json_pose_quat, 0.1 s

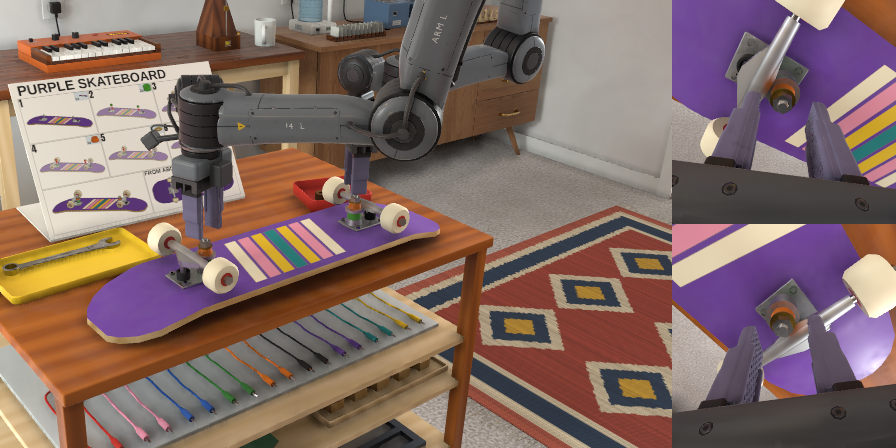R 272 -66 868, 1 0 -100, 54 -84 0, 40. L 434 221 867, 0 0 -100, -16 -99 0, 40. Base. Camera -144 1296 1411, 29 -87 -40, -94 -33 4
{"right": {"position": [0.272, -0.066, 0.868], "rotation": [0.002, 0.960, 0.280, 0.002], "gripper": 0.040}, "left": {"position": [0.434, 0.221, 0.867], "rotation": [0.002, 0.997, -0.078, 0.000], "gripper": 0.040}, "base": [0.000, 0.000, 0.000]}

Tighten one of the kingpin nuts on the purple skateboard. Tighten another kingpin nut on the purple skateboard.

{"right": {"position": [0.271, -0.066, 0.885], "rotation": [-0.001, 0.910, 0.415, 0.001], "gripper": 0.070}, "left": {"position": [0.432, 0.222, 0.885], "rotation": [0.001, 0.998, 0.066, 0.001], "gripper": 0.070}}
